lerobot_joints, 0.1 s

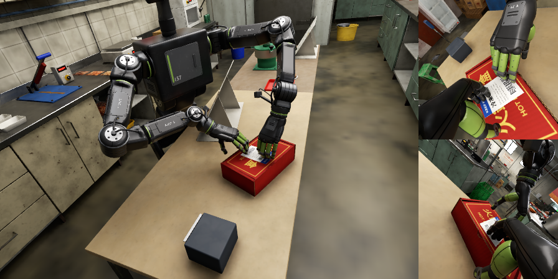R joints 58 39 -94 126 12 -56 64, 387 -10 859, 18 14 -97, 74 63 23, 71, tips 15 3 124, 21 91 125, 3 87 125, -13 91 122, -27 92 108. L joints 99 22 -126 81 -53 42 138, 495 66 880, -9 20 -97, -14 97 22, 58, tips 15 -10 124, 21 -83 125, 4 -83 125, -12 -83 121, -27 -85 110. Torso joints 437. Base. Camera 990 -510 1455, -70 44 -56, 61 78 -14
{"right_j1.pos": 58.5, "right_j2.pos": 39.3, "right_j3.pos": -93.9, "right_j4.pos": 125.8, "right_j5.pos": 11.7, "right_j6.pos": -56.4, "right_j7.pos": 64.1, "right_grip.pos": 74, "right_thumb_x.pos": 15.1, "right_thumb_y.pos": 2.5, "right_thumb_z.pos": 124.0, "right_index_x.pos": 20.6, "right_index_y.pos": 90.5, "right_index_z.pos": 125.4, "right_middle_x.pos": 2.9, "right_middle_y.pos": 86.5, "right_middle_z.pos": 124.7, "right_ring_x.pos": -12.7, "right_ring_y.pos": 90.8, "right_ring_z.pos": 122.1, "right_little_x.pos": -26.9, "right_little_y.pos": 91.7, "right_little_z.pos": 108.3, "left_j1.pos": 99.4, "left_j2.pos": 21.7, "left_j3.pos": -125.7, "left_j4.pos": 80.8, "left_j5.pos": -52.6, "left_j6.pos": 41.9, "left_j7.pos": 138.0, "left_grip.pos": 60, "left_thumb_x.pos": 14.8, "left_thumb_y.pos": -10.4, "left_thumb_z.pos": 124.5, "left_index_x.pos": 21.0, "left_index_y.pos": -83.2, "left_index_z.pos": 125.0, "left_middle_x.pos": 3.8, "left_middle_y.pos": -82.7, "left_middle_z.pos": 125.3, "left_ring_x.pos": -12.4, "left_ring_y.pos": -83.3, "left_ring_z.pos": 121.5, "left_little_x.pos": -27.3, "left_little_y.pos": -85.0, "left_little_z.pos": 109.7, "t1.pos": 437.3, "forward.pos": 0.0, "left.pos": 0.0, "turn_left.pos": 0.0}

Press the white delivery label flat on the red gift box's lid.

{"right_j1.pos": 58.3, "right_j2.pos": 38.0, "right_j3.pos": -94.1, "right_j4.pos": 125.1, "right_j5.pos": 12.3, "right_j6.pos": -57.1, "right_j7.pos": 64.1, "right_grip.pos": 73, "right_thumb_x.pos": 15.2, "right_thumb_y.pos": 2.6, "right_thumb_z.pos": 124.0, "right_index_x.pos": 20.6, "right_index_y.pos": 90.6, "right_index_z.pos": 125.4, "right_middle_x.pos": 4.9, "right_middle_y.pos": 85.6, "right_middle_z.pos": 125.7, "right_ring_x.pos": -12.7, "right_ring_y.pos": 90.9, "right_ring_z.pos": 122.1, "right_little_x.pos": -27.5, "right_little_y.pos": 92.7, "right_little_z.pos": 108.2, "left_j1.pos": 100.0, "left_j2.pos": 21.9, "left_j3.pos": -127.0, "left_j4.pos": 83.1, "left_j5.pos": -53.5, "left_j6.pos": 40.6, "left_j7.pos": 139.9, "left_grip.pos": 60, "left_thumb_x.pos": 14.9, "left_thumb_y.pos": -10.5, "left_thumb_z.pos": 124.5, "left_index_x.pos": 21.0, "left_index_y.pos": -83.2, "left_index_z.pos": 124.9, "left_middle_x.pos": 3.5, "left_middle_y.pos": -83.2, "left_middle_z.pos": 126.2, "left_ring_x.pos": -12.3, "left_ring_y.pos": -83.4, "left_ring_z.pos": 121.4, "left_little_x.pos": -27.2, "left_little_y.pos": -85.0, "left_little_z.pos": 109.7, "t1.pos": 437.1, "forward.pos": 0.1, "left.pos": 0.0, "turn_left.pos": 0.0}
